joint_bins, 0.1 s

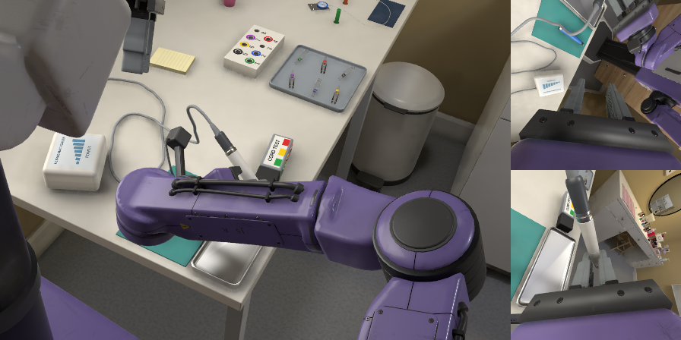R joints 104 -4 69 101 3 126 15, 503 51 135, 84 -28 -47, 27 -53 80, 16. L joints 139 1 -11 65 68 -139 161, 499 265 272, -52 -23 -82, -72 -39 57, 40. Torso joints 638. Camera -42 -197 801, 63 30 -72, 51 -85 10

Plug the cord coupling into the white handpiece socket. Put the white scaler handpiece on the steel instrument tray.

123 130 135 124 135 128 126 0 128 128 128 128 128 128 128 110 128
